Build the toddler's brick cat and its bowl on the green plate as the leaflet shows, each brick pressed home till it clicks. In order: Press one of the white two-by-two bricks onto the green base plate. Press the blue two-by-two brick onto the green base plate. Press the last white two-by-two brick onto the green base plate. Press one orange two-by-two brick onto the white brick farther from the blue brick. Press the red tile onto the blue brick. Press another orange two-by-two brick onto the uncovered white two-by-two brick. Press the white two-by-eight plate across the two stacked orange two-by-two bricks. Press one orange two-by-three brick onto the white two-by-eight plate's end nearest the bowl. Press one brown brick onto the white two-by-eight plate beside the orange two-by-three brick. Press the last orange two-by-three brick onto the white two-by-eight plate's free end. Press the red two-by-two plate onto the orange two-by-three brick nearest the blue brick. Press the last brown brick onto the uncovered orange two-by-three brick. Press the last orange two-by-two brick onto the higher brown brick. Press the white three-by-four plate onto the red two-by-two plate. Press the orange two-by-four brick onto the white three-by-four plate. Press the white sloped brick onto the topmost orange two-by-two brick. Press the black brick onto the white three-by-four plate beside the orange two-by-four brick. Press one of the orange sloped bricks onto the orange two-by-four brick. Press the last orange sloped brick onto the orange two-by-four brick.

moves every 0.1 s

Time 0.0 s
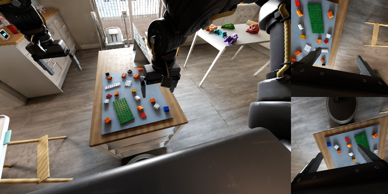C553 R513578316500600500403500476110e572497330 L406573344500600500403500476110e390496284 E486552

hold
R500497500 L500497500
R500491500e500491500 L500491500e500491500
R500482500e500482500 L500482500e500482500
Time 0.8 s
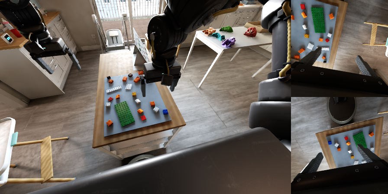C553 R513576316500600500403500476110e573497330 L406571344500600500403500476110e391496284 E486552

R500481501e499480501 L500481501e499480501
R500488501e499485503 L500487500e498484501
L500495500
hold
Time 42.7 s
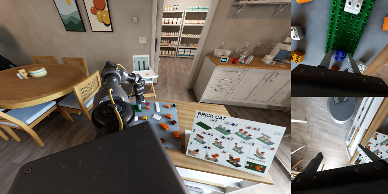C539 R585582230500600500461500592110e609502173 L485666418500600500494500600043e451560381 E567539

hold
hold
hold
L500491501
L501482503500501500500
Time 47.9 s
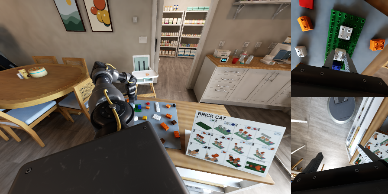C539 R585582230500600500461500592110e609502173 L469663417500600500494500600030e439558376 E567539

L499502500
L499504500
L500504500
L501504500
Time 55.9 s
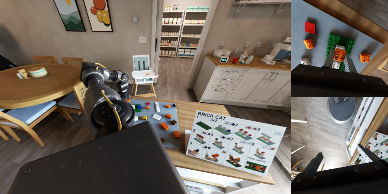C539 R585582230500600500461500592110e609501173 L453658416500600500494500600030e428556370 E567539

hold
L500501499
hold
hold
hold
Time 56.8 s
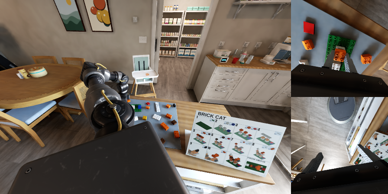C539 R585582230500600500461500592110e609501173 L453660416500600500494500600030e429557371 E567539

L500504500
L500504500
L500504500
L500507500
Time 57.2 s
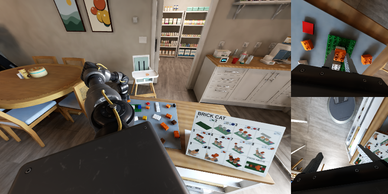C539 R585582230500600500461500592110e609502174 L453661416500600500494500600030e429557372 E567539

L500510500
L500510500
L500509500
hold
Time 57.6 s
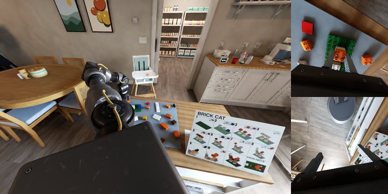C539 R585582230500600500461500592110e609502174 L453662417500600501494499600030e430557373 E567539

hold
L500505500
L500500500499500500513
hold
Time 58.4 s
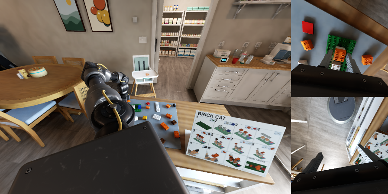C539 R585582230500600500461500592110e609501173 L453661416500600500494500600043e429557372 E567539

hold
L500493500
L499484499
L498473496e486497491
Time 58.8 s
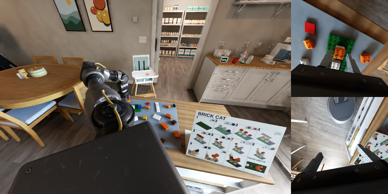C539 R585582230500600500461500592110e609501173 L453657416500600500494500600043e428556370 E567539

L497467490e480498486
L491477476e473496480
L485492462500501500500e467497474
L483507455500502500500
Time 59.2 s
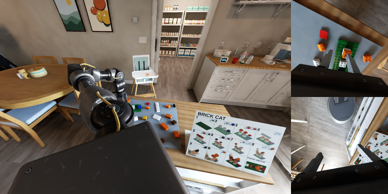C539 R585583230500600500461500592110e609502173 L449650404500600500495500600043e417555362 E567539

L483517456
L485522462
L489520469499501499500
L493516480
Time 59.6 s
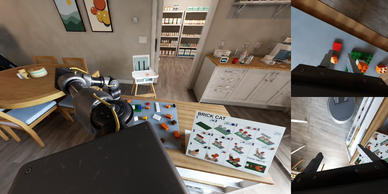C539 R585583230500600500461500592110e609502173 L443658389500600500496500600043e408556353 E567539

L495512488500501500500
L498507495
hold
hold
L500500500
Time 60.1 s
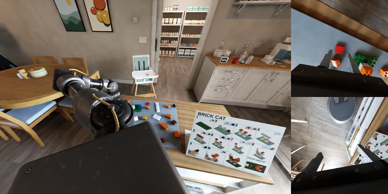C539 R585583230500600500461500592110e609502173 L442661387500600500497500600043e407557352 E567539

L500501500
L500507500
L499513500500499500500e503509503
L499514500
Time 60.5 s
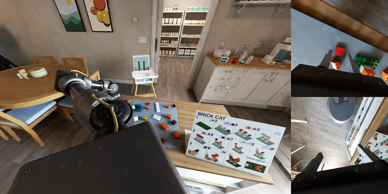C539 R585583230500600500461500592110e609502173 L442665388500600500496500600043e407559353 E567539

L499513500
L500512500
L500510499
L500506500
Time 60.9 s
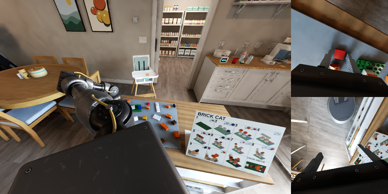C539 R585583230500600500461500592110e609502173 L442670387500600500496500600043e409561354 E567539

L500502500
hold
L500500499500500500460
L500499500500500500460
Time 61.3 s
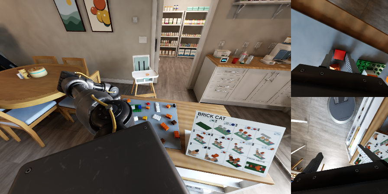C539 R585583230500600500461500592110e609502173 L442670387500600500496500600033e409561354 E567539

L500499500500500500460
hold
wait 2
L500492500
L502482501
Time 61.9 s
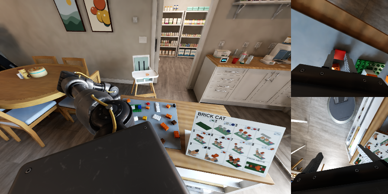C539 R585583230500600500461500592110e609502173 L442669387500600500496500600031e409561354 E567539

L507470504
L513465509e501490502
L526469518500499500500e512495514
L538480526e525499526
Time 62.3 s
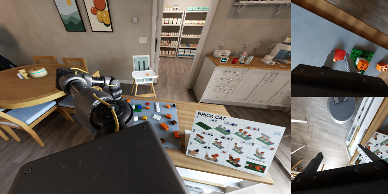C539 R585583230500600500461500592110e609502174 L448656392500600500496500600031e410556355 E567539

L545490531e535501533
L547498533e541503535
L547502533500499500500e545504534
L545504531
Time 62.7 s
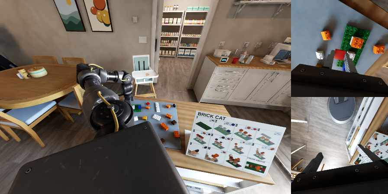C539 R585583230500600500461500592110e609502173 L467654405500600499495501600031e426557369 E567539

L543505530
L539507527
L531509521
L520510514
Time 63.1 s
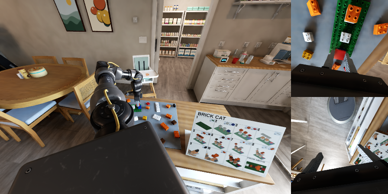C539 R585583230500600500461500592110e609502173 L483657416500600499494501600031e445558379 E567539

L509509506
L502507501
L499504499
L499503500
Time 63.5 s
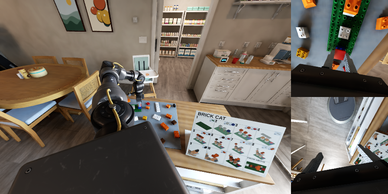C539 R585582230500600500461500592110e609502173 L485660418500600500494500600031e449559380 E567539

hold
hold
hold
L500499499
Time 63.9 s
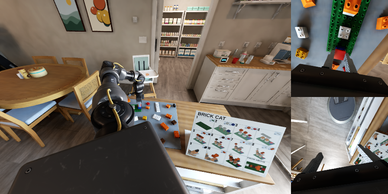C539 R585583230500600500461500592110e609502173 L485660418500600500494500600031e449559380 E567539

L500499499500499500500
L500501500
L500504500500499500500
L500505500
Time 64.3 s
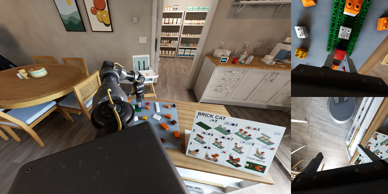C539 R585583230500600500461500592110e609502173 L485661418500600500493500600031e449559381 E567539

L500504500
L499503500
L499503500
L500505500
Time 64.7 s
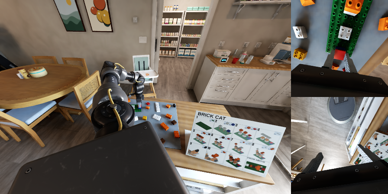C539 R585583230500600500461500592110e609502174 L485663418500600500493500600031e450559381 E567539

L500507500
L500509500
L500509500
L500509500
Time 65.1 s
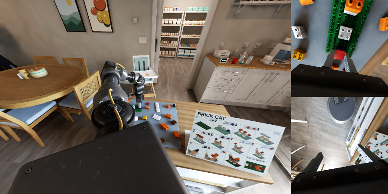C539 R585583230500600500461500592110e609502174 L485664419500600500493500600031e451560382 E567539

hold
hold
L500504500
L500500500500500500513
hold
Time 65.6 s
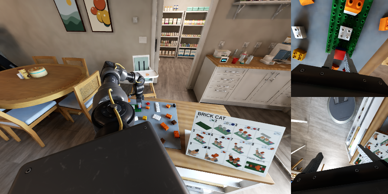C539 R585583230500600500461500592110e609502173 L485663418500600500493500600031e450559381 E567539

L500499499
hold
hold
hold
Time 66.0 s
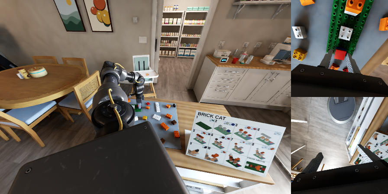C539 R585582230500600500461500592110e609502173 L485663418500600500493500600044e450559381 E567539

hold
hold
L500500500
hold
hold
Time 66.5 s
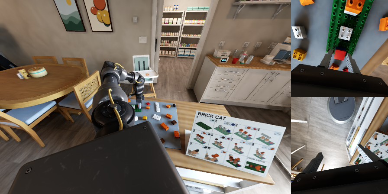C539 R585582230500600500461500592110e609502173 L485663418500600500493500600044e450559381 E567539

L505493500
L512487501500502500500
L527487501500507500500
L540491501499512501500
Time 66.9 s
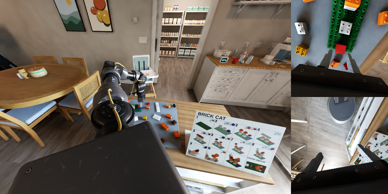C539 R585582230500600500461500592110e609502173 L491659418501600500497500600044e453559382 E567539

L550495502500516501500
L555497503500519500500e547500510
L555499503500520500500e550499506
L556498503500520500500e554500504
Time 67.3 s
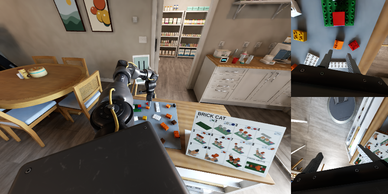C539 R585582230500600500461500592110e609502173 L513658420500600500523500597044e471559385 E567539

L554500501500519500500e553502500
L555501502500520500500
L555502502500520500500
L555502503501519500500
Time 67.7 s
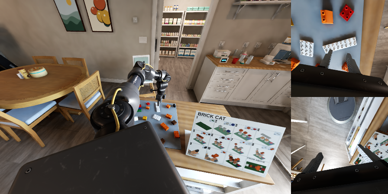C539 R585583230500600500461500592110e609502173 L536659421500600499550501587044e495561384 E567539

L550503503501517500500
L543504502500515500500
L531505501500509500500
L520506501501504499500
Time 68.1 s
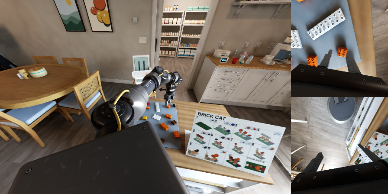C539 R585583230500600500461500592110e609502174 L554660421499600499567501574044e518566376 E567539

L508504501
hold
L499500500
L500500500
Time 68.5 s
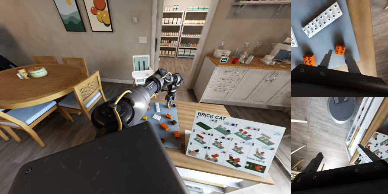C539 R585583230500600500461500592110e609502173 L556661421500600500568500574044e521568375 E567539

hold
hold
L498501501
L497503503500499500500
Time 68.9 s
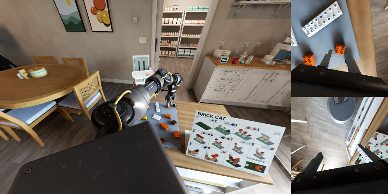C539 R585583230500600500461500592110e609502174 L556661422500600500567500574044e520568375 E567539

L497507503
L500511501
L500512500e506511496
L500510499e506510496
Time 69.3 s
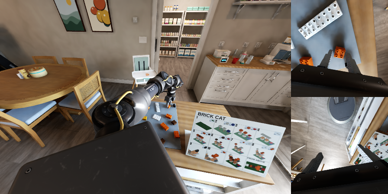C539 R585583230500600500461500592110e609502173 L555666422500600500567500574044e523572373 E567539

L500508500e505509497
L500508500e504508497
L500505500e503504499
Le501501500
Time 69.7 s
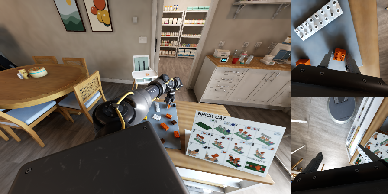C539 R585583230500600500461500592110e609502173 L555668422500600500567500574044e524575372 E567539

Le501500501
L500500500500500500460e501500501
L500499500500500500460e500499501
L500500500500500500460e500500500
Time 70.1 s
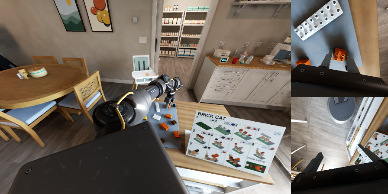C539 R585583230500600500461500592110e609502173 L555668422500600500567500574033e524575372 E567539

L500500500500500500467e501499501
Le501499501
hold
hold
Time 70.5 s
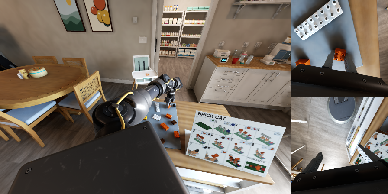C539 R585583230500600500461500592110e609502173 L556668422500600500567500574030e524575372 E567539

L494494500
L487488500500501500500
L474485499500505500500
L461486497499509500500
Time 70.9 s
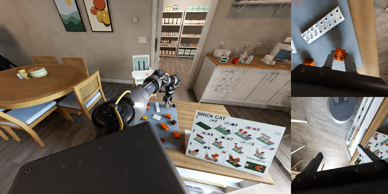C539 R585583230500600500461500592110e609502173 L550665422500600500569500572030e514568378 E567539

L450488496499512500500
L445490496499514500500
L444492496500516500500
L445493496500516500500
